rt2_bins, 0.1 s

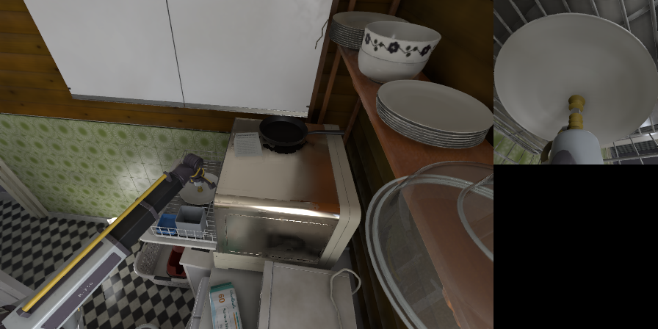R 724 311 1104, 7 6 -100, -82 -57 -9, 0. Camera 482 -441 2006, 40 60 -69, 84 -54 2

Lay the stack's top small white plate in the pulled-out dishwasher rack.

0 128 128 127 128 128 128 255
